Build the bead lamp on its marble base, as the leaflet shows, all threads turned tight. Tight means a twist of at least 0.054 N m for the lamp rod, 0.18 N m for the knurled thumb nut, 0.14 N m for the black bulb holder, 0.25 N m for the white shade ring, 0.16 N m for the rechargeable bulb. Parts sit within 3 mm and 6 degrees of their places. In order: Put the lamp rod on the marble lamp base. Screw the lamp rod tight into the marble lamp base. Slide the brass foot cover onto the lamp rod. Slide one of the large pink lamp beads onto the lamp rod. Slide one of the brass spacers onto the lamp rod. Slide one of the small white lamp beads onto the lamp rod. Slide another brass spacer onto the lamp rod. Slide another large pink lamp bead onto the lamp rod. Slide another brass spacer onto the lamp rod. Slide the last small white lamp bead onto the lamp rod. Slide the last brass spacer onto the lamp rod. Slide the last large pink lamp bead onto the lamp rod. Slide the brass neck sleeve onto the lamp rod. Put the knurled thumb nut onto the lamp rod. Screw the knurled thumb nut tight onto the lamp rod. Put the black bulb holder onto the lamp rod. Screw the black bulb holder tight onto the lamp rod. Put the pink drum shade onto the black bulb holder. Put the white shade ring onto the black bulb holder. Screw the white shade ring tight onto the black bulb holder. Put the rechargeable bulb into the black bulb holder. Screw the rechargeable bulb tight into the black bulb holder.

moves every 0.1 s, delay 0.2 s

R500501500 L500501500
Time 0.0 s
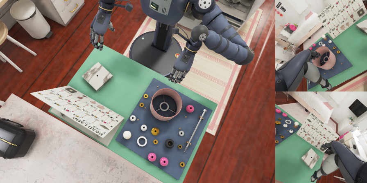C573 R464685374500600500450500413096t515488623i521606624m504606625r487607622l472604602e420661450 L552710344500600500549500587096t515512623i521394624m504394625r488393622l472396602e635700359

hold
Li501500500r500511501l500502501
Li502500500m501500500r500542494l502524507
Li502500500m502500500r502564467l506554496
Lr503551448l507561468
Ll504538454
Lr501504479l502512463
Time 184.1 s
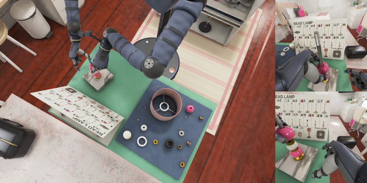C573 R417753374544582463436500423060t515496625i515597625m506543575r490541566l478539559e414671478 L439729357450587503506500600026t514482624i514428625m507455562r490457556l478458551e518666327

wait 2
Lt501493499i501507499
Lt499500500i500501500
L500501500500499500500t500502500i500498500
Lt500503500i500497500
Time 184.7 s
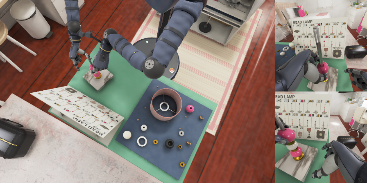C573 R417753374544582463436500423060t515496625i515597625m506543575r490541566l478539559e414671478 L439730357450586503506500600026t514482624i514427625m507455562r490457556l478458551e518668327

Lt500503500i500496500
L501500500t500507500i500492500m500501503r500501502l500501501
L509494500t501506500m500501506r500500504l501502505
L517488499t501504500m500500507r500501505l500501503
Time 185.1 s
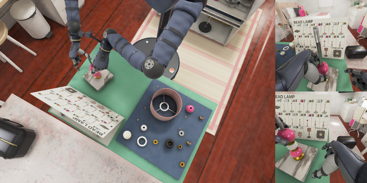C573 R417753374544582463436500423060t515496625i515597625m506543575r490541566l478539559e414671478 L439730357450586502505500600030t514485624i514424625m507455562r490457556l478458551e518668327

L524482499t501501500i501498500m500500506r500503505l501502505
L528480498m500500505r500503504l500501504
L525482498m500501504r500502503e516487488
L518487499r500500502l500500502
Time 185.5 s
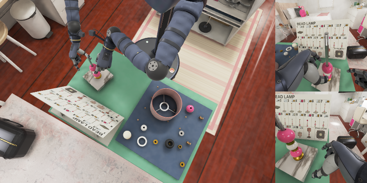C573 R417753374544582463436500423060t515496625i515597625m506543575r490541566l478539559e414671477 L447724357450586502505500600039t515490625i515417625m507456570r490459562l478460556e525665323

L509494500m500500502r500500502
Ll501500501
L500501500
Lr500499501
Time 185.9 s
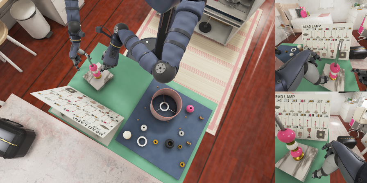C573 R417753374544582463436500423060t515496625i515597625m506543575r490541566l478539559e414671478 L453719356450586502505500600039t515490625i515417625m507456574r490460565l478461559e528663321

hold
Lt500502500i500497500
Lt500509501i500489501
Lt500516500i500482500
Lt500519498i500482498
hold
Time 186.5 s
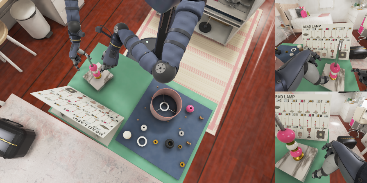C573 R417753374544582463436500423060t515496625i515597625m506543575r490541566l478539559e414671478 L453719356450586502505500600044t515493625i515412626m507456574r490460566l479461559e528663321

hold
hold
hold
hold
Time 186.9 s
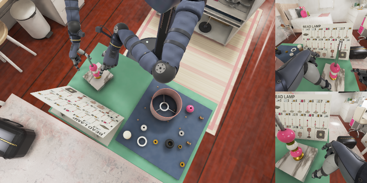C573 R417753374544582463436500423060t515496625i515597625m506543575r490541566l478539559e414671478 L453719356450586502505500600071t515512623i515395624m507456574r490460566l479461559e528663321

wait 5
L502502498t500498500i500501500
L508505490500501498500t500486501i500509501
L515508480500503497500t500484500i500512502
L524511468499504495500t500485494i500515495e538488485
L532515458499506494500t500487487i500513491e549484485
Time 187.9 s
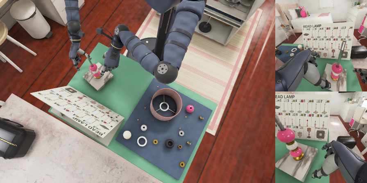C573 R417753375544582463436500423060t515496625i515597625m506543575r490541566l478539559e414671478 L455720353451587503506500600060t515504624i515401625m507456574r490460566l479461559e530663320

L536517453499507493500t501489485i501513484e556482487
L537517451499507493500t501489488i501511487e558484492
L537517451499506493500t501494494i501509492e556485496
L537517450498506493500i500503497e552486500
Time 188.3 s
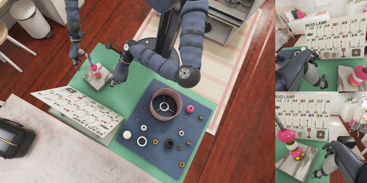C573 R417753374544582463436500423060t515496625i515597625m506543575r490541566l478539559e414671478 L469726336460592505515501599033t516486610i516420613m507456574r490460566l479461559e549657314

L537518451498507492500t500498499e547487503
L538518450498507492500t500497499i500502499m500500499r500500499e542490506
L538518450498506493500t500498500i500502500m500501500r500501500e536491507
L538517451498506493500t500499500i500502500r500500499
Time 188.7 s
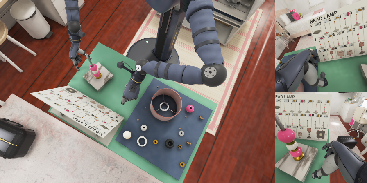C573 R417753374544582463436500423060t515496625i515597625m506543575r490541566l478539559e414671478 L485734314471596507525501597025t516481606i516425607m507456574r490460566l479461559e571652314

L537517451497507493500r500500501
L537518451497507493500t500499500i500502500m500500499r500499500
L537519451497507493500t501500500i500500501m499500500r500500501
L538518451497506493500t501500500i500499500
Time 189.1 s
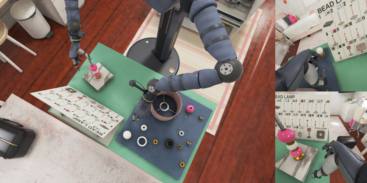C573 R417753374544582463436500423060t515496625i515597625m506543575r490541566l478539559e414671478 L502741293482598506535501594022t516479606i517427607m507457574r490460566l479461559e584649317

L537518451497506493500t500501500i500499500m500500501
L537517452497506493500
L534517455497506493500
L529517462497506494500
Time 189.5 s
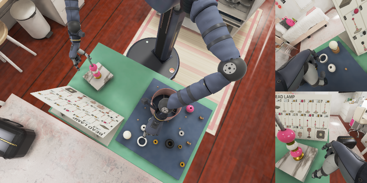C573 R417753374544582463436500423060t515496625i515597625m506543575r490541566l478539559e414671478 L518749271493600503544500590022t517479606i517427608m506457574r490460566l479461560e588649318

L518519476
L508520490
L502514498499500499500
hold
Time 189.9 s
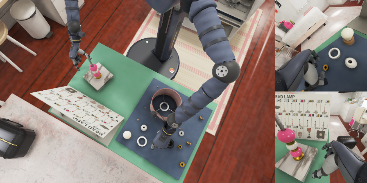C573 R417753374544582463436500423060t515496625i515597625m506543575r490541566l478539559e414671478 L529756258499600501550500587023t517480606i517427608m506457575r490460566l479461560e583651316

hold
L500501500
hold
hold
hold
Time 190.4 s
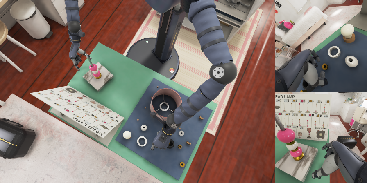C573 R417753374544582463436500423060t515496625i515597625m506543575r490541566l478539559e414671478 L529758257500600500550500587023t517480606i517427608m506457575r490460566l479461560e582654316

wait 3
L499512497
L498522495
L497525496
L499522497
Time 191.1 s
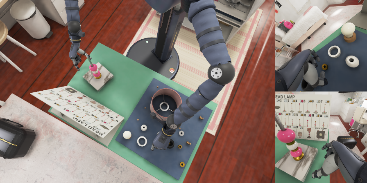C573 R417753374544582463436500423060t515496625i515597625m506543575r490541566l478539559e414671478 L529761257500600500549500587023t517480606i517427608m506457575r490460566l479461560e580655316

L500516499
L500509500
L500504500
hold
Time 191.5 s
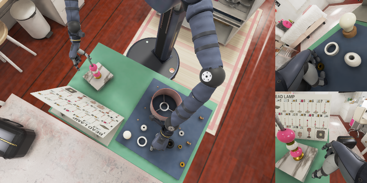C573 R417753374544582463436500423060t515496625i515597625m506543575r490541566l478539559e414671478 L528769256500600500550500587023t517480606i517427607m506457575r490460566l479461560e575662316

hold
Lt500495500i500504501
L500503501
Li500504501
Lt501497500i501505500
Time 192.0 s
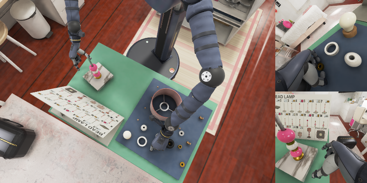C573 R417753374544582463436500423060t515496625i515597625m506543575r490541566l478539559e414671478 L528769255500600500550500587022t517479606i517428607m506457575r490460566l479461560e575662316

hold
Li500504500
Lt500498500i500504501
Lt500497500i500504501
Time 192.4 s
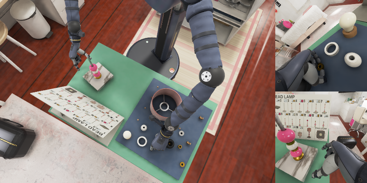C573 R417753374544582463436500423060t515496625i515597625m506543575r490541566l478539559e414671478 L528769255500600500549500587014t517474606i518434607m506457575r490460566l479461560e575663316

Lt500501500i500500501
L501501501t500498499i500502499m500500498r500500498l500500499
L501491501t501495498i501504498m500500497r500500497l500500497
L499478502t501494498i501506497m500500497
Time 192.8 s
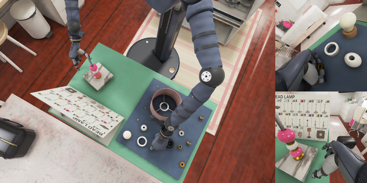C573 R417753374544582463436500423060t515496625i515597625m506543575r490541566l478539559e414671478 L528769255500600500549500587012t517474606i518436608m506457575r490460566l479461559e575662316

L490468512t500494498i501507497m500500497r500500497l501500497
L480464525t500493497i501508497m500500497r500500497l501499498
L471465535500501500500m500500497l501499498
L466467540m500500497r500500497l500500498
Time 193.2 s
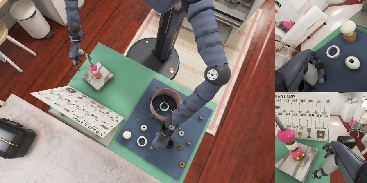C573 R417753374544582463436500423060t515496625i515597625m506543575r490541566l478539559e414671478 L526759259500600500549500587010t517472606i518436607m506457571r490460563l479461556e582654316

L463469542501501500500
L462469543501501500500m500500497r500500497l500500498e500491499
L463469543500501500500e497491498
L463469544500501500500m500500497r499499498l500499498e491491496
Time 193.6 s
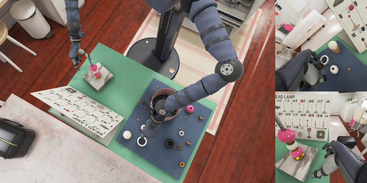C573 R417753374544582463436500423060t515496625i515597625m506543575r490541566l478539559e414671478 L513746274500600500550500586010t517471606i518436608m506457568r491460560l479460554e586650317

L463470544501501500500
L463469543501501500500
L463469543t500494498m500499499r500499499l500499499
L463469543500501500500
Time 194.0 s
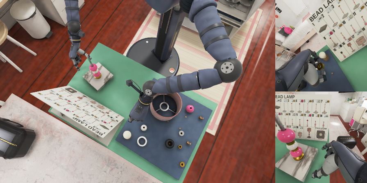C573 R417753374544582463436500423060t515496625i515597625m506543575r490541566l478539559e414671478 L497732292500600500551501586010t517471606i518436608m506457564r490459557l479459552e582647316

L463469543e465491493
L463469543500501500500m500499499r500498499e460488494
L463469543e456488496
L463469543501501499500e454486499
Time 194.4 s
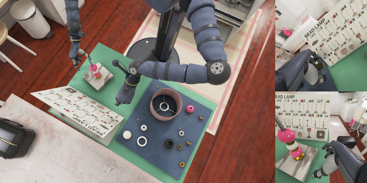C573 R417753374544582463436500423060t515496625i515597625m506543575r490541566l478539559e414671478 L482718311499600500552501585011t517471607i518436608m506456563r490459557l478458551e570645313

L463469543e449484503
L463468543500501500500
L463468543
L464470542500501500500
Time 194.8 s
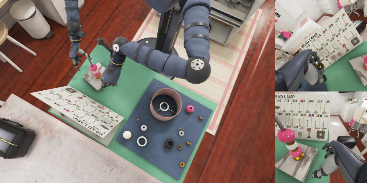C573 R417753374544582463436500423060t515496625i515597625m506543575r490541566l478539559e414671478 L466704329500600500553500585011t517471607i518436608m506455563r490457556l478458551e549640313

L468476537e455485516
L473483530e463487516
L477495522500501500500e472494513
L482505514e480499510
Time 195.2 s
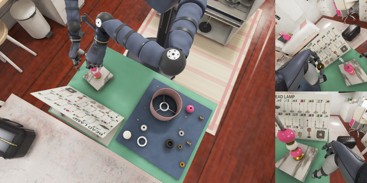C573 R417753374544582463436500423060t515496625i515597625m506543575r490541566l478539559e414671478 L451692347500600500554500584011t517471607i518436608m506455563r490457556l478458551e528634318

L490507507e490501505
hold
L500501500
hold
